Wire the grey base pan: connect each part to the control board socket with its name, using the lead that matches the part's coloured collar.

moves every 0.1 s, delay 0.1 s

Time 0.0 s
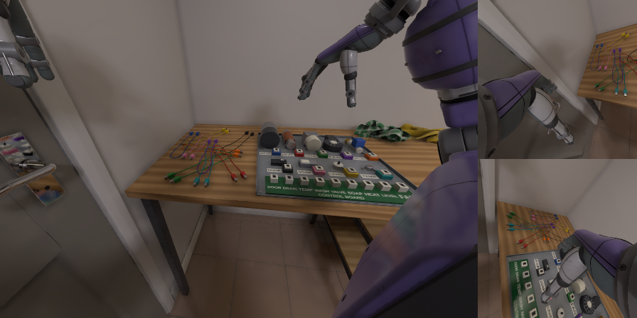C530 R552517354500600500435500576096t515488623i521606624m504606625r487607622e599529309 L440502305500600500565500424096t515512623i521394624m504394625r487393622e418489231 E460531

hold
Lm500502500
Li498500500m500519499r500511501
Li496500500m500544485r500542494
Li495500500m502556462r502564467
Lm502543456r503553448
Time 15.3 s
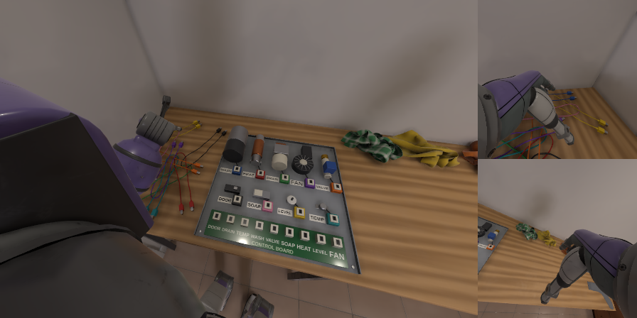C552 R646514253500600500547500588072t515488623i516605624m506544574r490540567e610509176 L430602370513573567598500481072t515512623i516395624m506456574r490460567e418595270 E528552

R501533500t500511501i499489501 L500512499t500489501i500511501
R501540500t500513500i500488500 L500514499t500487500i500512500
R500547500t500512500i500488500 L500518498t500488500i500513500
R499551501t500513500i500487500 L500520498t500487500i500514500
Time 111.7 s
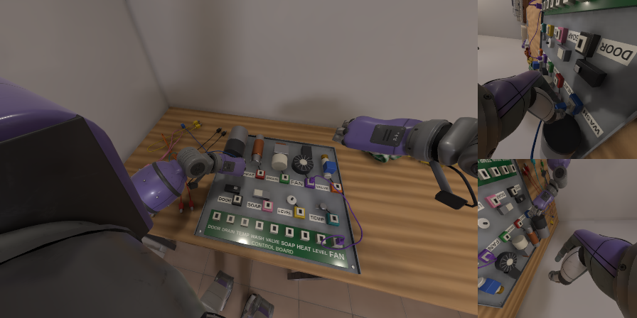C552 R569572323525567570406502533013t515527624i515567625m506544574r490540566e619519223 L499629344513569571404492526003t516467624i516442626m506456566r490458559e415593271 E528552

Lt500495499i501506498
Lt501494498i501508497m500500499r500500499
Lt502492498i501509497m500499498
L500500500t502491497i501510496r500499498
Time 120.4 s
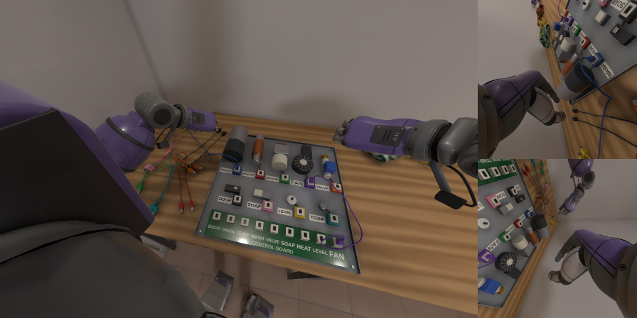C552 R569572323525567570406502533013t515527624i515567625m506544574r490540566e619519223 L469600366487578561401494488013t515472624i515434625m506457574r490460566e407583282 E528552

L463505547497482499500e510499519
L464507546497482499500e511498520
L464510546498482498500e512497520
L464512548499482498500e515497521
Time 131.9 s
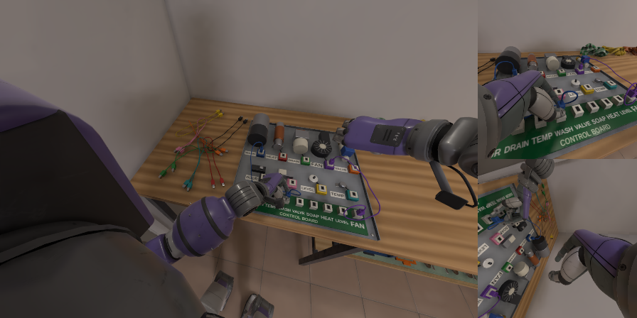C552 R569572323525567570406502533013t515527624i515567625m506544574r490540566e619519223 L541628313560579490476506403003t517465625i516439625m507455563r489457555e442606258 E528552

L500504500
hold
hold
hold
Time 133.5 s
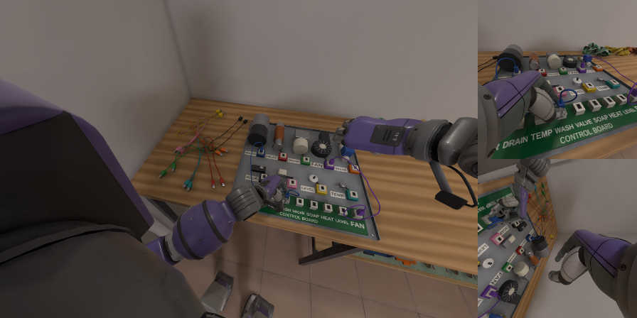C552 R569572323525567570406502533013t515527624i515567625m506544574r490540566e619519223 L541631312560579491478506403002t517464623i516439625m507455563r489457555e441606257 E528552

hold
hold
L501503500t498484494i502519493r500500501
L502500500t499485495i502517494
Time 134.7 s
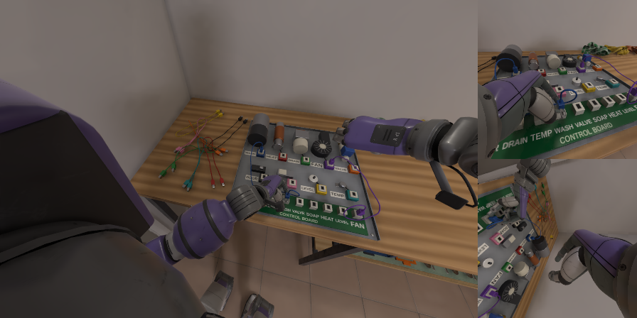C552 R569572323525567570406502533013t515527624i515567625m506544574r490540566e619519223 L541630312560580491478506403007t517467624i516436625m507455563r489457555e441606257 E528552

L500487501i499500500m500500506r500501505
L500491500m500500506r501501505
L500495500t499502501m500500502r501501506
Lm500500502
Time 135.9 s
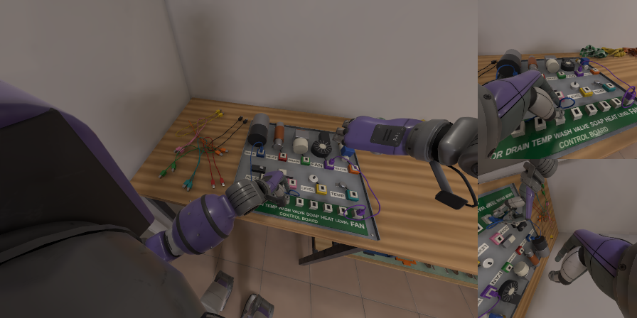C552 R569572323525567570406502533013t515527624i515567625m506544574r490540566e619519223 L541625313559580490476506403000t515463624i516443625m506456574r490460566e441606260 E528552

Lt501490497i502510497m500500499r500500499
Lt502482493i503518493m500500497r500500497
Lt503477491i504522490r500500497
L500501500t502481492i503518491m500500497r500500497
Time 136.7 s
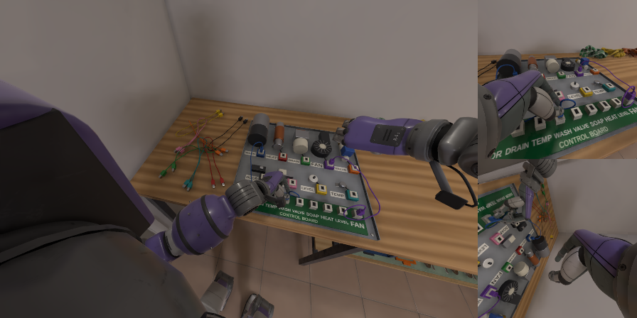C552 R569572323525567570406502533013t515527624i515567625m506544574r490540566e619519223 L541625313560579490476506403000t516461623i517445625m506456569r490460561e441606259 E528552

L499514498t500493498i501508497
L499515498t498492497i501509496
Lt498491497i501511496r500499499
Lt498490497i501512496
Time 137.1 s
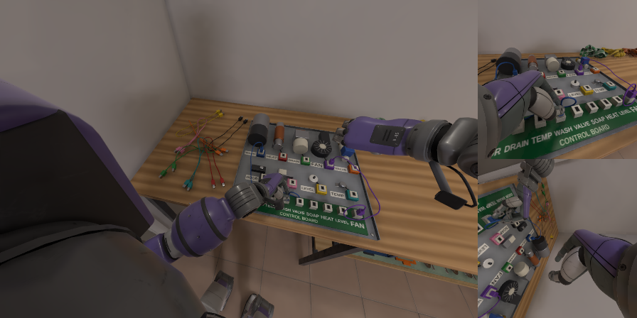C552 R569572323525567570406502533013t515527624i515567625m506544574r490540566e619520223 L541627312561579491476507403000t518460623i517445625m506456567r490459560e441606258 E528552

Lt499489496i502513495
Lt499488496i503514495m500500499
L500509499
L501502500t498494497i501508496m500500501r500501501
L502495501t496505500i499498499m500501505r500501505
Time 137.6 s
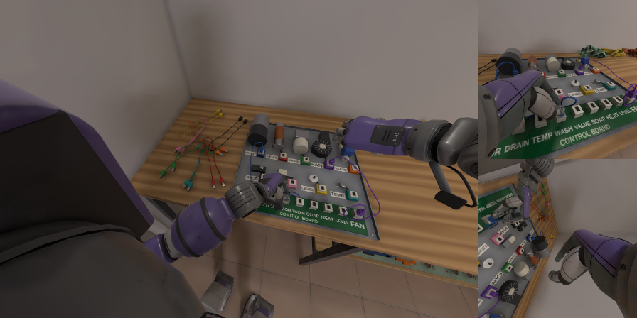C552 R569572323525567570406502533013t515527624i515567625m506544574r490540566e619520223 L541628312561579491476507403000t519459623i518445625m506456566r490458559e440606258 E528552

L503494501t496512501i497490500m500501507r500502507
L501494501t498513501i498488501m500500506
L497494501m500500502
L494489501i499496500m500500501
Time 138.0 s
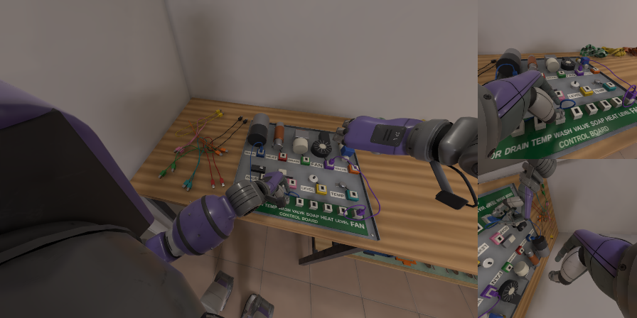C552 R569571323525567570406502533013t515527624i515567625m506544574r490540566e619519223 L541626312560580490476506403007t515469624i516437625m506457573r490460565e441606259 E528552

L491480501t500501500m500500501
L487473503500501500500e489496513
L482469506499503500500
L480470511498507499500
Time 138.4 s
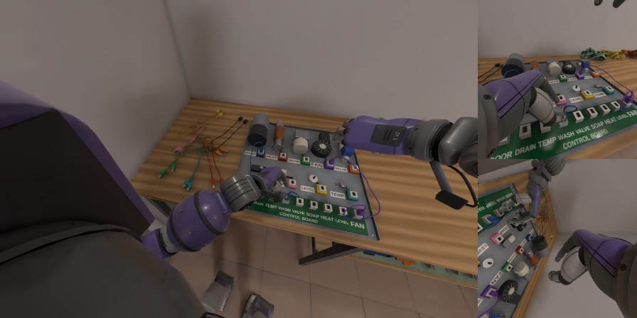C552 R569571323525567570406502533013t515527624i515567625m506544574r490540566e619519223 L538618313560580490476506403013t515473624i515434625m506456574r490460566e439605262 E528552

L477475518496514498500
L474479524495520497500
L477485525495521497500
L483491521495518497500
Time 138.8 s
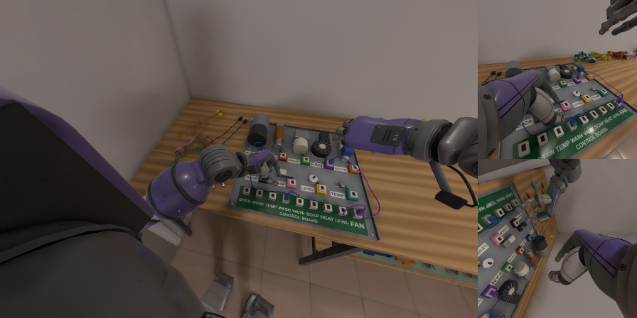C552 R569572323525567570406502533013t515527624i515567625m506544574r490540566e619519223 L528607319558578476459502409013t515473624i515433625m506456574r490460566e426598278 E528552

L490496513496514497500
L494498508497510497500
L497500504
hold
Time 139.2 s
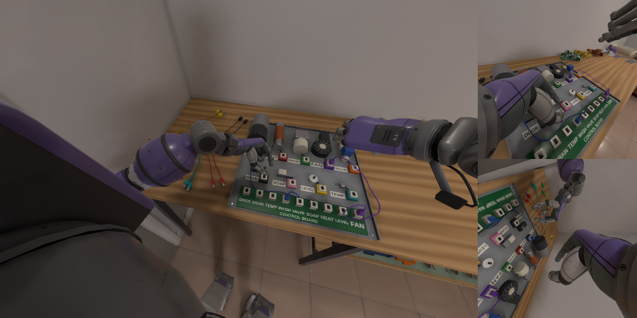C552 R569572323525567570406502533013t515527624i515567625m506544574r490540566e619519223 L523604325554574460441500420013t515473624i515433625m506456574r490460566e418588290 E528552

hold
L501500499500500500500
hold
L500500500
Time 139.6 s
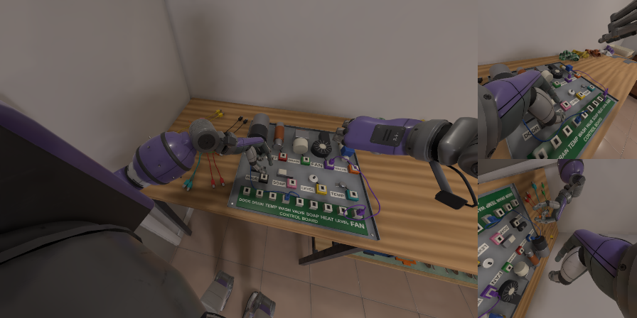C552 R569572323525567570406502533013t515527624i515567625m506544574r490540566e619519223 L523604325554573459440500420013t515473624i515433625m506456574r490460566e418588290 E528552

B504498504
B514492516
B528485533
B541479548
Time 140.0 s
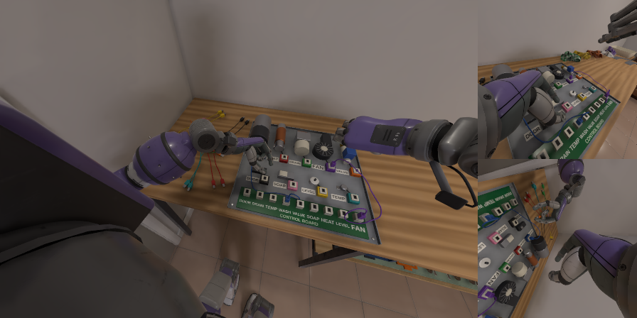C551 R569571323526566570406502533013t515527624i515567625m506544574r490540566e619520222 L523604326555573459440500420013t515473624i515433625m506456574r490460566e419588291 E528552

B549476557
B550475558
B547477554
B537481543
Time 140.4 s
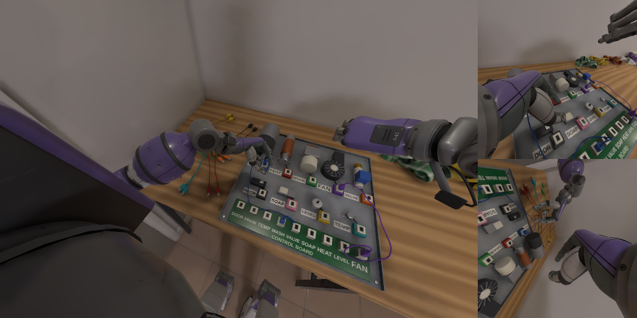C552 R569572323525567570406502533013t515527624i515567625m506544574r490540566e616519219 L523604326554573459440500420013t515473624i515433625m506456574r490460566e417588290 E528552

B522488527
B508496511
hold
hold
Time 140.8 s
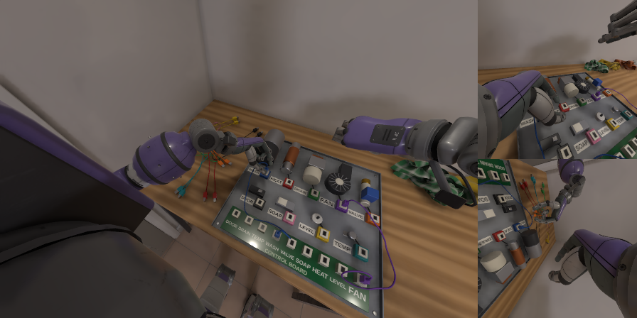C552 R569572323525567570405501533013t515527624i515567625m506544574r490540566e619519223 L523604326554573459440500420013t515473624i515433625m506456574r490460566e418588290 E528552

hold
L502501501
hold
hold
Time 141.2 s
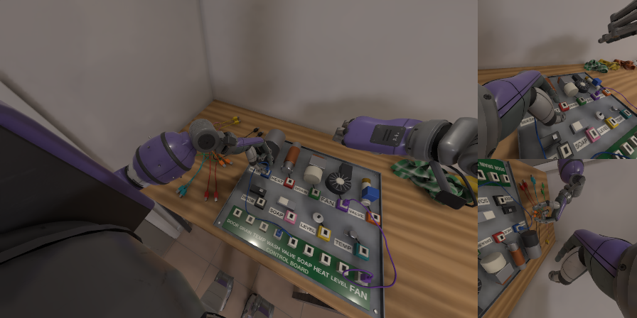C552 R569572323525567570406502533013t515527624i515567625m506544574r490540566e619519223 L523604326554573459440500420013t515473624i515433625m506456574r490460566e418588290 E528552

L494492504
L489486510
L479487520
L470493528
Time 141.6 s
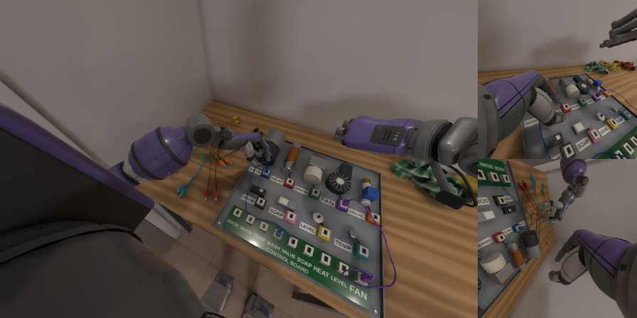C552 R569572323525567570406502533013t515527624i515567625m506544574r490540566e619519223 L520601328554573459440500420013t515473624i515433625m506456574r490460566e417586292 E528552

L462500535
L459506537
L458512539
L458517539
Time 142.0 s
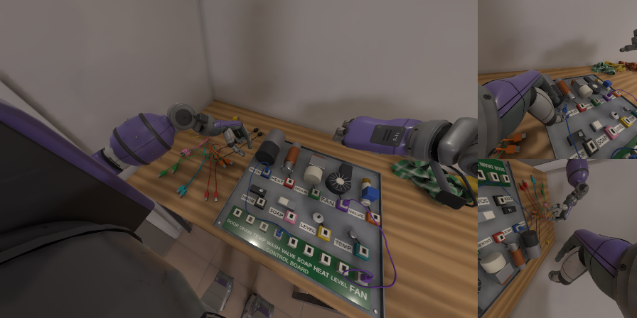C552 R569572323525567570406502533013t515527624i515567625m506544574r490540566e619519223 L504601343554573459440500420013t515473624i515433625m506456574r490460566e409578293 E528552

L461522537
L462526535
L466533532
L470538529
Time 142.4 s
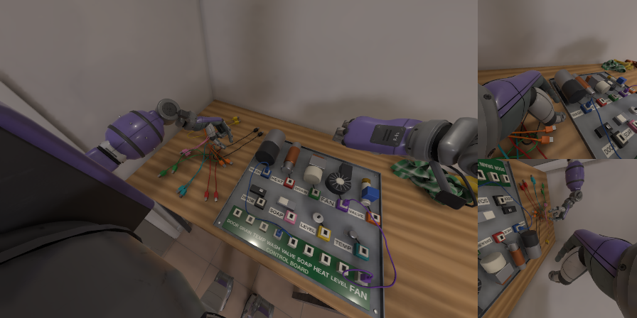C552 R569572323525567570406502533013t515527624i515567625m506544574r490540566e619519223 L488611358555573459440500420013t515473624i515433625m506456574r490460566e409577295 E528552

L478541521
L487539512
L494532505
L499524502
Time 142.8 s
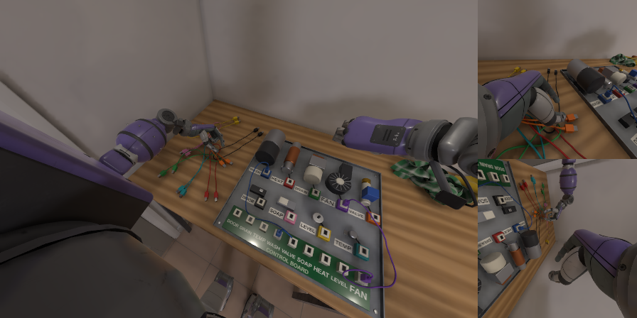C552 R569572323525567570406502533013t515527624i515567625m506544574r490540566e619519223 L480627366555573458440500420013t515473624i515433625m506456574r490460566e417581298 E528552

L501513501
hold
hold
hold
hold
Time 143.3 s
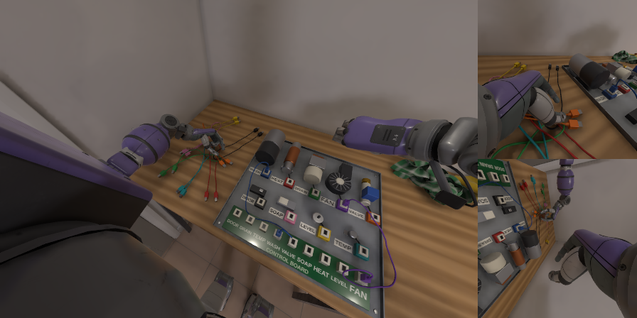C552 R569572323525567570406502533013t515527624i515567625m506544574r490540566e619519223 L480632366554573459440500420013t515473624i515433625m506456574r490460566e420583298 E528552

hold
L498505490501509500500i500501500
L497510480501516501500t500496499i500503499m500500499r500500499
L500513479501516501500t500499500i500501500m500500499r500499500
L503513484501511501500t500499500m500500499
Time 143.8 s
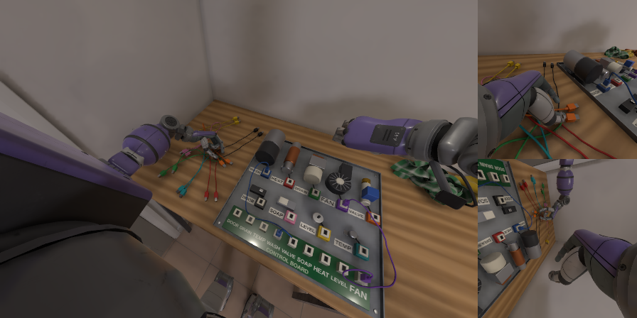C552 R569572323525567570406502533013t515527624i515567625m506544574r490540566e619519223 L479634362549574454431500427012t515472624i515434625m506456574r490460566e421583299 E528552

L504512489t500496500i500503500m500500499r500500499
L504509494500502500500t500500501i500500501m500500501r500500501
L503505498t500497501i500503501
Lt500497500i500503500r500500501
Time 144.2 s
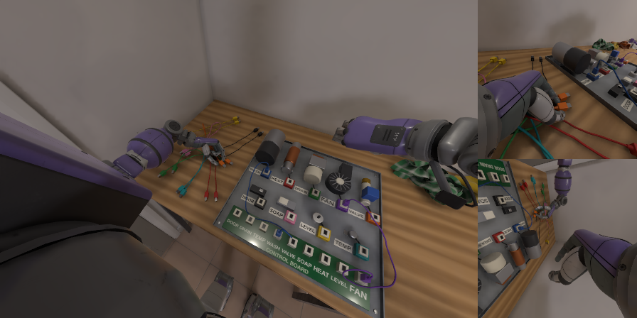C552 R569572323525567570406502533013t515527624i515567625m506544574r490540566e619519223 L480639357544575450424500435008t515469624i515436625m506456573r490460565e422585298 E528552

Lt500495500i501506500
Lt499494500i500506500
L500501500t499499500i500501500
Lt500493498i501507498m500500499r500500499
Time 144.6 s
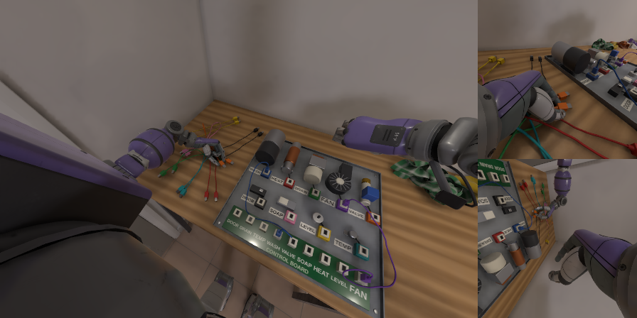C552 R569572323525567570406502533013t515527624i515567625m506544574r490540566e619519223 L480639357544575449424500435005t516468625i516439626m506456574r490460566e423585299 E528552

Lt500487496i502512496m500500497r500500497
Lt500484495i502515495
Lt500485496m500500497r500500497
Lm500500497r500500497
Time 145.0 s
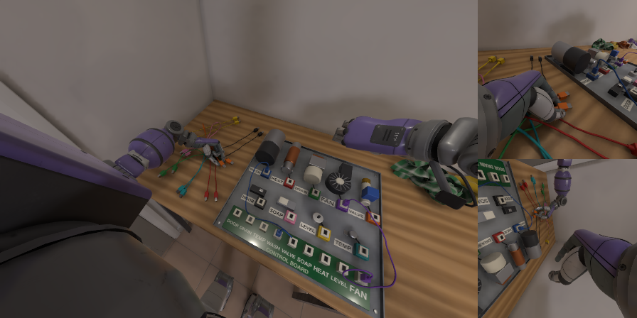C552 R569572323525567570406502533013t515527624i515567625m506544574r490540566e619519223 L480639357543575449424500435003t516467625i516441626m506456572r490460564e423585299 E528552

Lm500500497
Lm500500497r500500497
hold
Lm500500497r500499497
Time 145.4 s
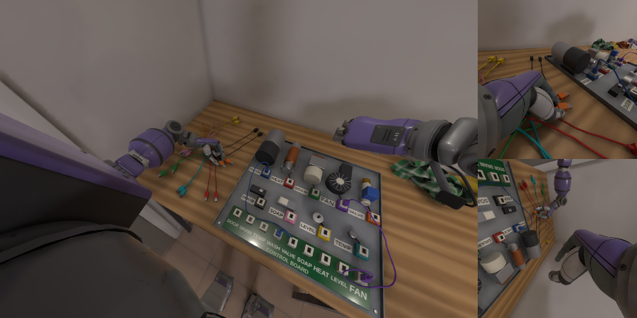C552 R569572323525567570406502533013t515527624i515567625m506544574r490540566e619519223 L480639357543575449424500435003t516466625i516441626m506456569r490459561e423585299 E528552

hold
hold
Lm500500497r500499498
L500499500
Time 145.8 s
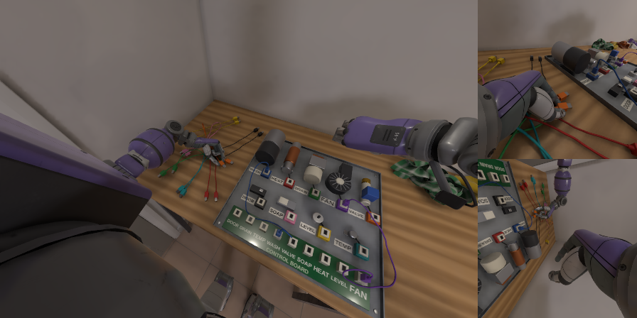C552 R569572323525567570406502533013t515527624i515567625m506544574r490540566e619519223 L480639357543575449424500435003t516466625i516441626m506456566r490459558e423585299 E528552

L500494500
L500486500t500488497i502511497m500499498r500499499
L500476500t500492498i501507498m500499499
L504470497m500500501r500500501
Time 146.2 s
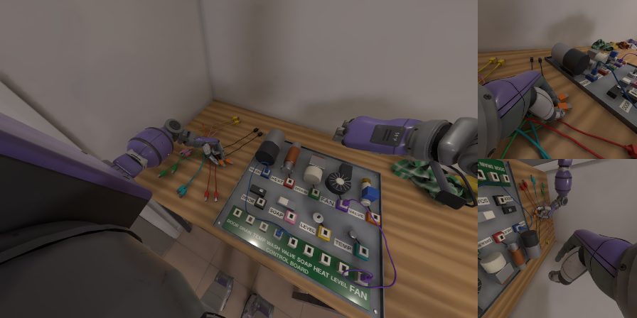C552 R569572323525567570406502533013t515527624i515567625m506544574r490540566e619519223 L480636357544575449424500435003t516466625i516440626m507456564r490458556e421584298 E528552

L515468487m500501503r500501502
L525469477t500491497i501509497
L532467469t500490497i502510497
L534462468t501489497i502512497m500500499
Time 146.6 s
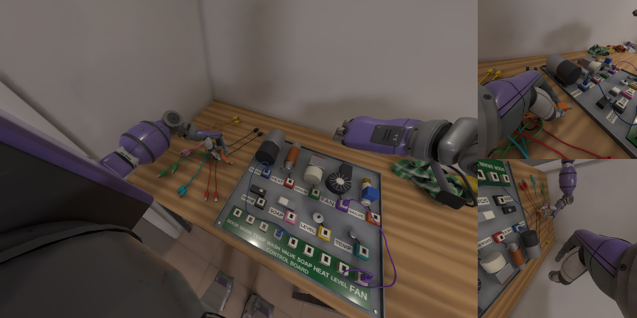C552 R569572323525567570406502533013t515527624i515567625m506544574r490540566e619519223 L486624352543575450424500435004t515466625i515440626m507456565r490458558e415582295 E528552

L534457468499500499500t501488496i502513496m500499498r500499499
L532454470499499498500t501487496i502514496r500499498
L529452473499499497500t501486496i502514495
L524450476498499496500m500500499
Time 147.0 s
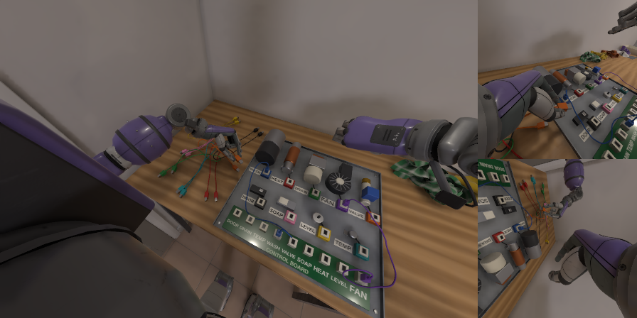C552 R569572323525567570406502533013t515527624i515567625m506544574r490540566e619519223 L500606339544574450425501434004t515466625i515440626m507455564r490457557e410579293 E528552

L520446481498499495500
L516444485498499495500
L511442489497499494500
L506440492497498494500
